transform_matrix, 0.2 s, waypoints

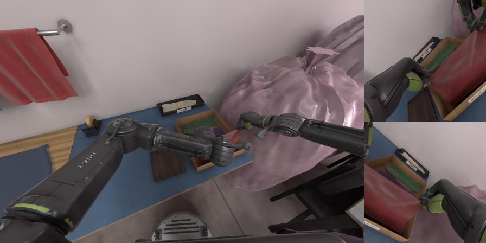R 497 -320 953, 24 7 -97, 89 38 25, 0, tips 16 41 125, 24 51 126, 5 48 125, -10 43 56, -22 41 51. L 426 -123 946, 24 6 -97, -97 -7 -25, 0, tips 17 -44 124, 25 -54 126, 6 -50 125, -10 -43 56, -22 -42 51. Base. Head -3 46. Camera 104 -7 1424, 69 -3 -72, -5 -100 0
right matrix: -0.384 0.892 0.239 0.497 0.923 0.377 0.074 -0.320 -0.024 0.249 -0.968 0.953; gripper: 0.000; thumb: 0.016 0.041 0.125; index: 0.024 0.051 0.126; middle: 0.005 0.048 0.125; ring: -0.010 0.043 0.056; little: -0.022 0.041 0.051
left matrix: 0.084 -0.966 0.243 0.426 -0.995 -0.071 0.063 -0.123 -0.043 -0.248 -0.968 0.946; gripper: 0.000; thumb: 0.017 -0.044 0.124; index: 0.025 -0.054 0.126; middle: 0.006 -0.050 0.125; ring: -0.010 -0.043 0.056; little: -0.022 -0.042 0.051
base: 0.000 0.000 0.000
head: -0.050 0.804

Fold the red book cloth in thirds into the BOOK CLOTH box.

right matrix: -0.367 0.897 0.247 0.510 0.929 0.364 0.062 -0.316 -0.034 0.252 -0.967 0.944; gripper: 0.001; thumb: 0.016 0.055 0.120; index: 0.022 0.043 0.123; middle: 0.005 0.041 0.122; ring: -0.011 0.043 0.056; little: -0.021 0.041 0.051
left matrix: 0.067 -0.968 0.243 0.439 -0.997 -0.054 0.060 -0.118 -0.045 -0.247 -0.968 0.937; thumb: 0.016 -0.055 0.119; index: 0.022 -0.045 0.123; middle: 0.006 -0.045 0.122; little: -0.021 -0.041 0.052
head: -0.052 0.804
